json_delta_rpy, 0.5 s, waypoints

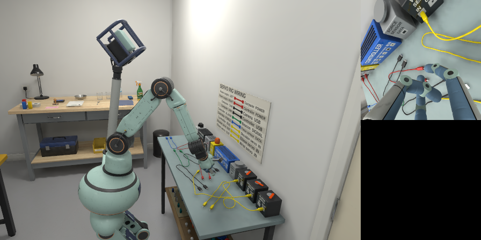R 481 -81 92, 52 27 -81, -73 -35 -58, 26, tips 0 28 102, 15 8 147, -15 8 146. Base. Camera -16 -1162 795, 25 92 -32, 97 -25 3

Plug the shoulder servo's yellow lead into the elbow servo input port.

{"arm": {"position": {"x": -66.3, "y": 111.0, "z": -44.3}, "rotation": {"roll": -0.6, "pitch": -1.4, "yaw": 16.6}, "thumb": {"thumb_x": 0.0, "thumb_y": -0.1, "thumb_z": 0.1}, "index": {"index_x": 0.3, "index_y": -0.3, "index_z": 0.1}, "middle": {"middle_x": -0.4, "middle_y": -0.3, "middle_z": -0.2}}, "base": {"forward": 0.0, "left": 0.1, "turn_left": 0.0}}
